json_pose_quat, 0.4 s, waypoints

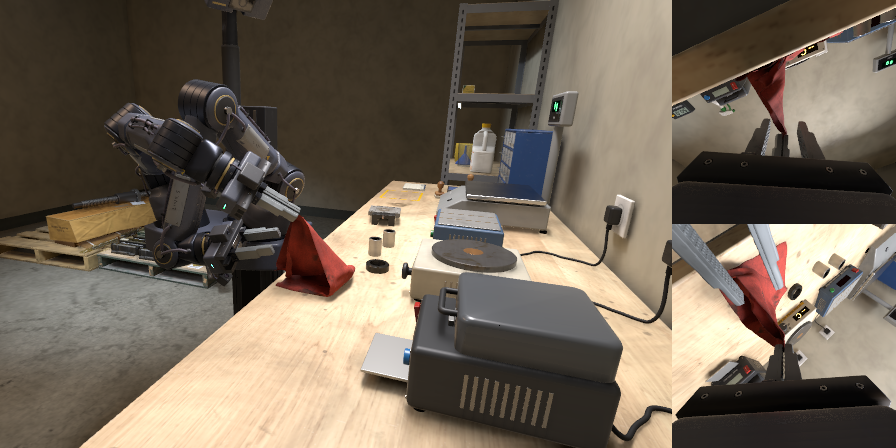R 414 395 153, -38 77 -52, -79 2 61, 2. L 390 340 82, -7 97 21, -89 -15 43, 38. Camera 1036 672 321, -92 -28 -27, -30 95 3
{"right": {"position": [0.414, 0.395, 0.153], "rotation": [0.076, -0.503, 0.710, 0.486], "gripper": 0.002}, "left": {"position": [0.390, 0.340, 0.082], "rotation": [0.390, -0.349, 0.521, 0.674], "gripper": 0.038}}

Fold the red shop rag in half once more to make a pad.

{"right": {"position": [0.415, 0.395, 0.153], "gripper": 0.000}, "left": {"position": [0.393, 0.344, 0.086], "rotation": [0.421, -0.376, 0.503, 0.654], "gripper": 0.047}}
